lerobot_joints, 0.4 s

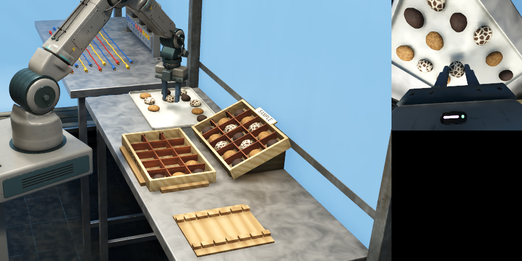R joints -2 41 8 91 -8 48 -12, 623 73 906, 1 0 -100, 42 -91 0, 38. Torso joints 523. Base. Camera -678 -1529 1706, 61 68 -41, 76 -65 4
{"j1.pos": -1.6, "j2.pos": 41.5, "j3.pos": 8.4, "j4.pos": 90.7, "j5.pos": -7.6, "j6.pos": 47.7, "j7.pos": -11.7, "grip.pos": 35, "t1.pos": 523.4, "forward.pos": 0.0, "left.pos": 0.0, "turn_left.pos": 0.0}

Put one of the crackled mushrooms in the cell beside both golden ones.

{"j1.pos": 4.5, "j2.pos": 33.4, "j3.pos": 8.9, "j4.pos": 100.5, "j5.pos": -6.8, "j6.pos": 46.0, "j7.pos": -17.2, "grip.pos": 33, "t1.pos": 523.3, "forward.pos": 0.0, "left.pos": 0.0, "turn_left.pos": 0.0}
